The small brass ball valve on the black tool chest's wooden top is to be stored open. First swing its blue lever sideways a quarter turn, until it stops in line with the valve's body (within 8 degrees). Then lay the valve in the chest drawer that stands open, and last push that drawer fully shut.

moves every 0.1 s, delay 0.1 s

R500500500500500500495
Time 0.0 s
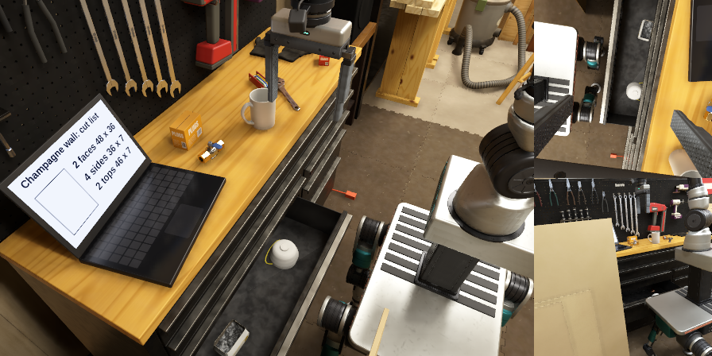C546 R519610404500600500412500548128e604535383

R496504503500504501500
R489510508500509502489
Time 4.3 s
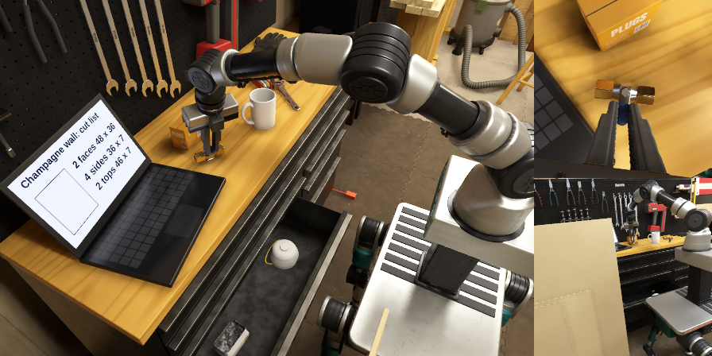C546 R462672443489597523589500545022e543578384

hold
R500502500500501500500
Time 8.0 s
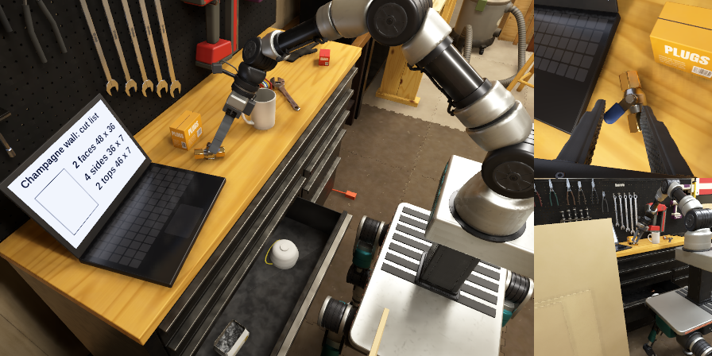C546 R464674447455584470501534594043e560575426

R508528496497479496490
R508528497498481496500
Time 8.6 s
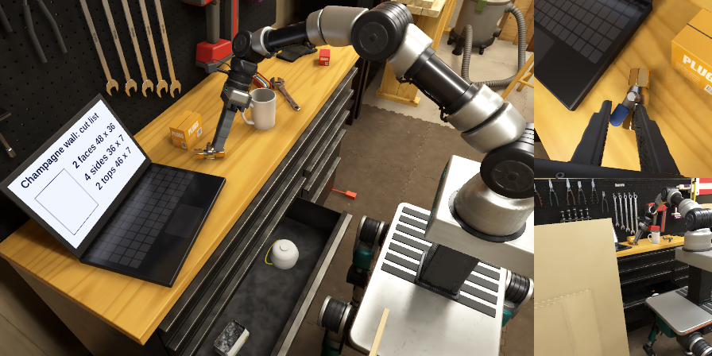C546 R465674448466585459473533590026e556585431

R504528495500492496491
R504528496500492496500
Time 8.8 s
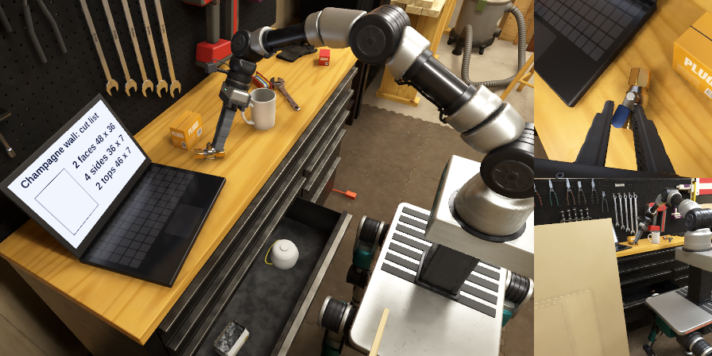C546 R465674448467585458469532589022e556587431

R504528496500493497490
R503528497500492497490
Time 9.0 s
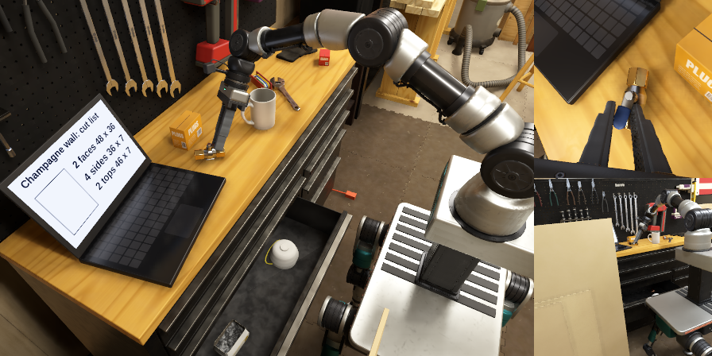C546 R465675449469585458466532589015e555589431

R503527496501493497492
R503528497501494497492
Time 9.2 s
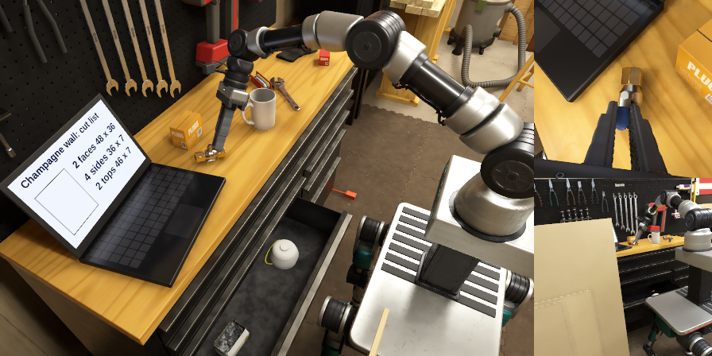C546 R465675449470585457462531587015e554590432

R503527497500497497493
hold
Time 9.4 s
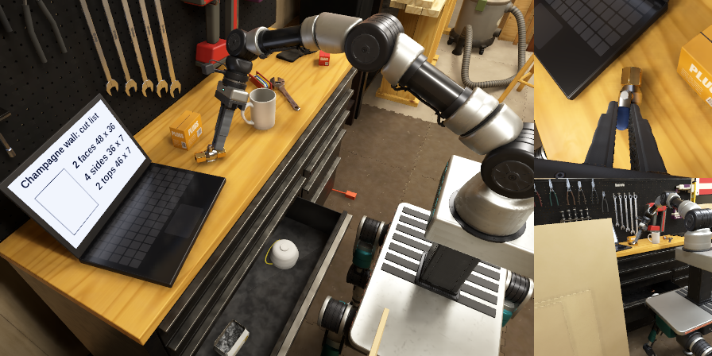C546 R465675449471586457460530587014e554590432

hold
hold
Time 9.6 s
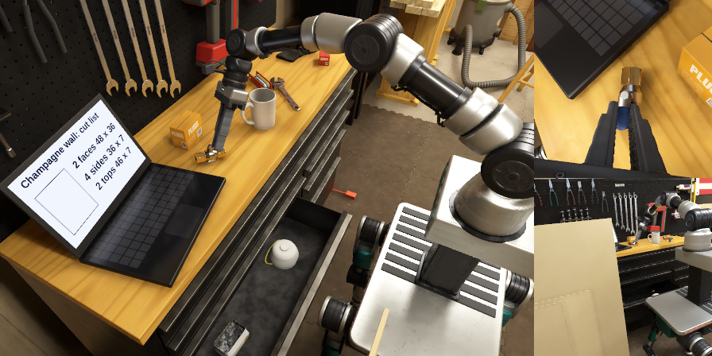C546 R465675449471585457460531587014e554590432

hold
R501520499500498498500
R499512502
R498502504500499499500
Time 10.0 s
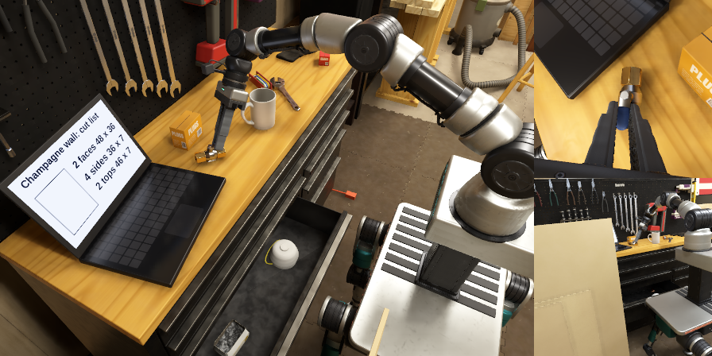C546 R465675449472585456460531586014e554591432

R498492504501500500500
R503482498501500501500
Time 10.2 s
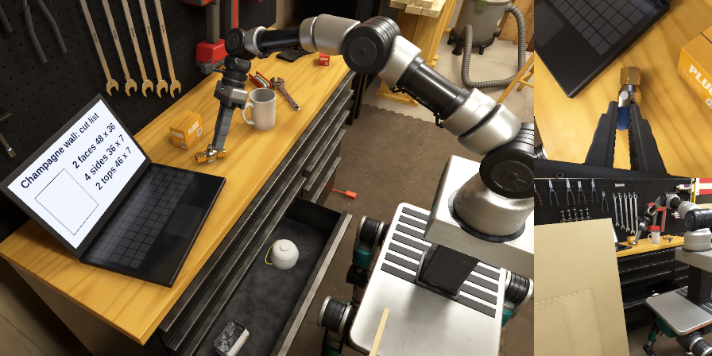C546 R465675449473585456459531586014e554592432

R512472488501501501500
R527466474500505500500
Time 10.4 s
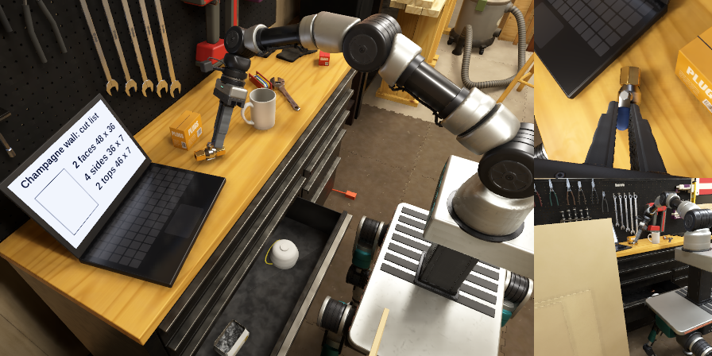C546 R466671448472586457459530586014e556587431

R539468462499510498500
R550475452498518495500
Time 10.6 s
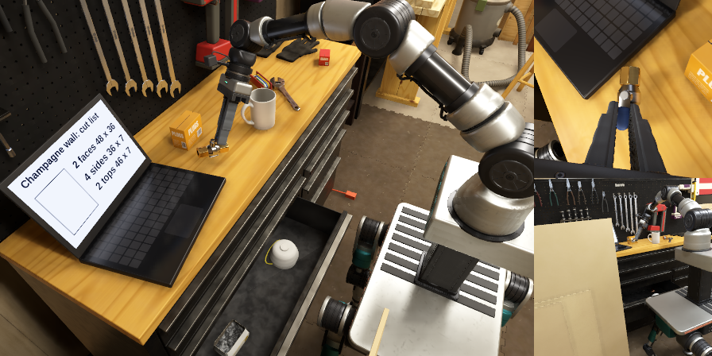C546 R471665443470586458464530588014e561574427

R556484447498524493500
R559493444497529491500
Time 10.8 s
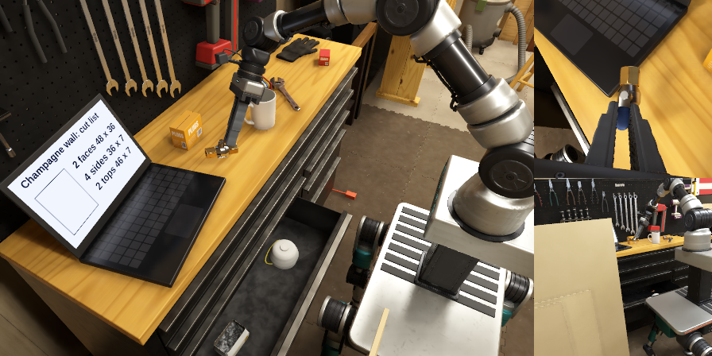C546 R479662435467586461476532592014e569561420

R560498444497531491500
R560501444497532490500
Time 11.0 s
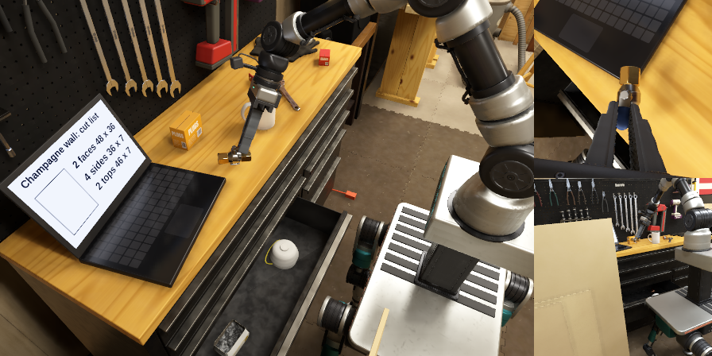C546 R489661425465587466494534594014e577551411

R559507445497533490500
R554522450497529491500
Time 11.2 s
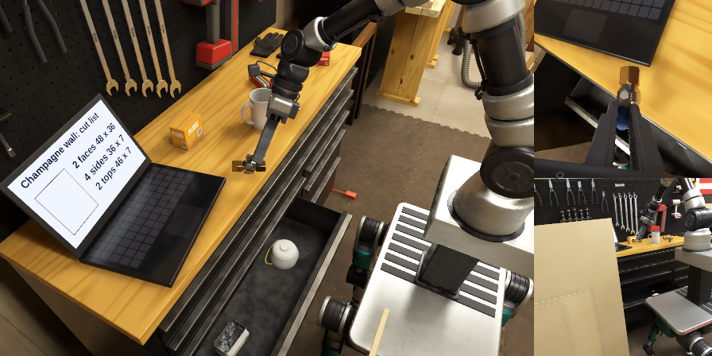C546 R499661416464589472514535593014e585544402

R546539458497524493500
R532558471498515495500
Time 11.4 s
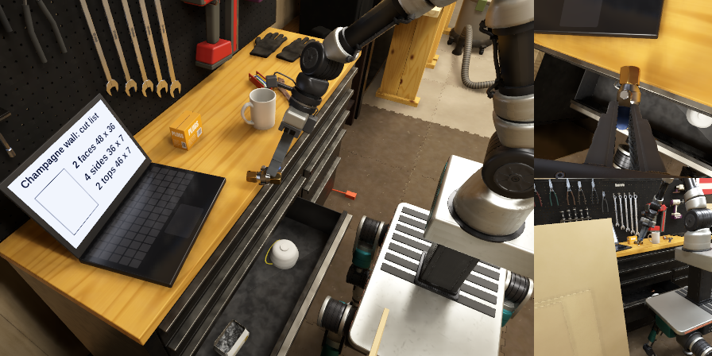C546 R507667408463590476530535589014e589541397

R519571483
R510579493e461533551
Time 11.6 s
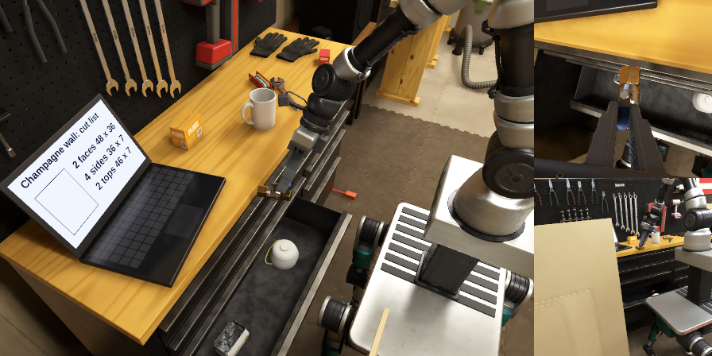C546 R511677405463590478536536586014e586543400

R505582498e463546571
R502580500
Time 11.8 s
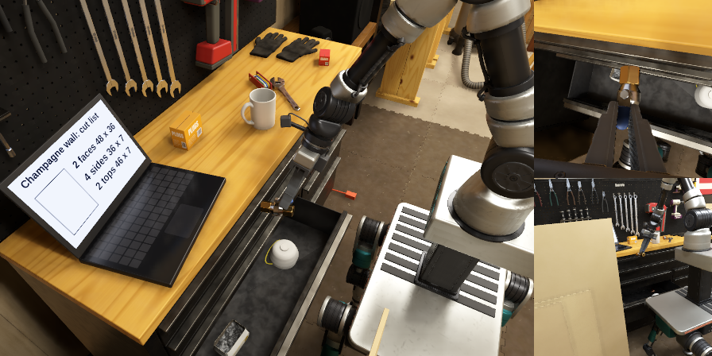C546 R512691404464591478537535586014e579550410

R502577499
R500574499e504593610
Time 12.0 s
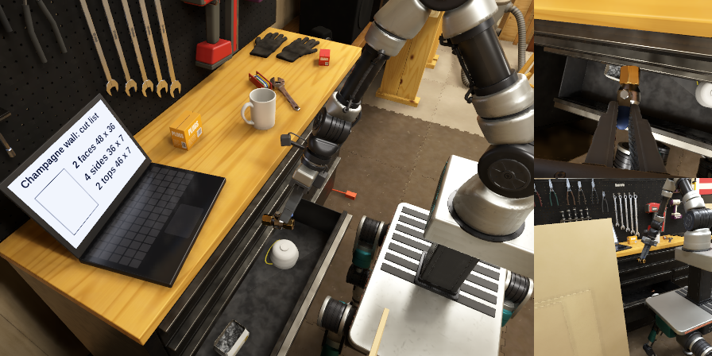C546 R512705404465591478537535586014e575561426

R498574500e510605599
R496575500e508608575
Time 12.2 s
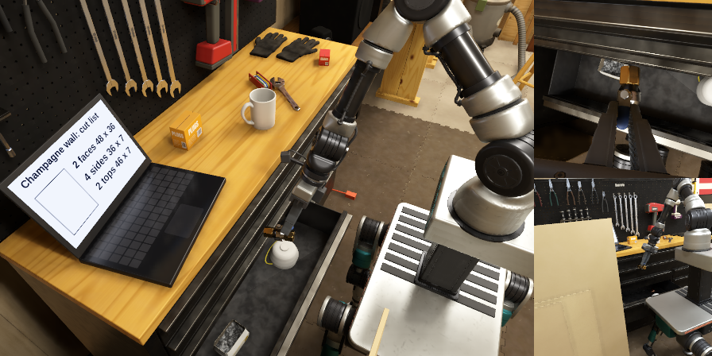C546 R513717404465591478537535586014e576577443

R496579500e506607555
R497581500
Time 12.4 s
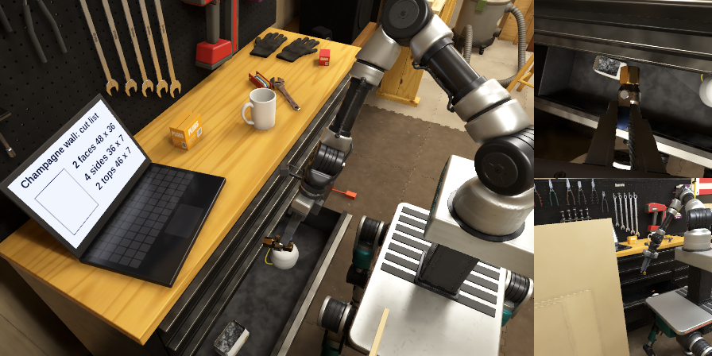C546 R512730404465591478537535586014e577595453

R498582500
R499583500
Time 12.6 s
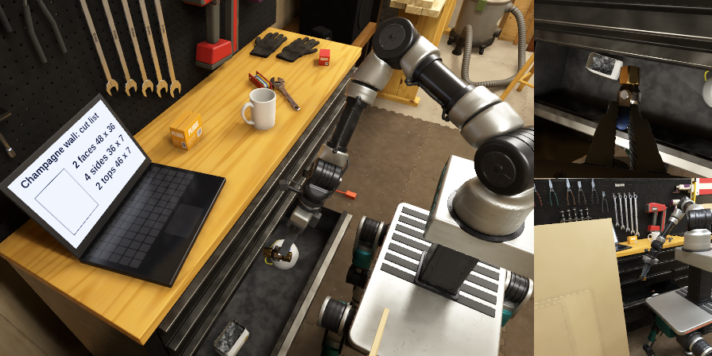C546 R512744404464591478537536586014e576610458

R500583500e501587504
R500583501e505584499
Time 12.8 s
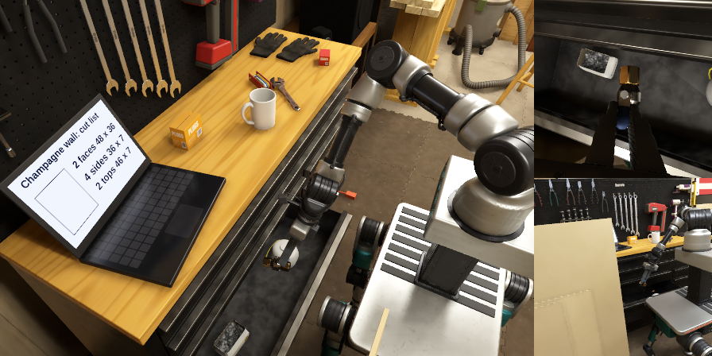C546 R511758404464591478537536586014e576624459

R500583501
R500583501
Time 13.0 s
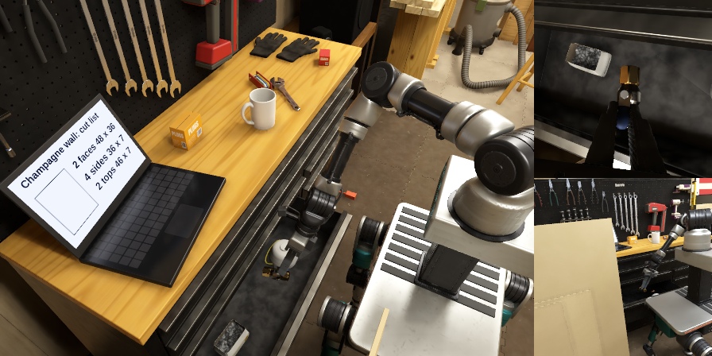C546 R511771404464591478537536586014e576638458

R500583500
R500578500
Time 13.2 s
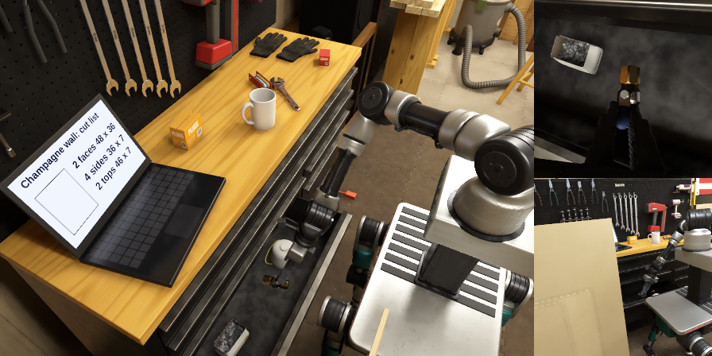C546 R511785404464591478537536586014e575650454

R501570500
R501556501
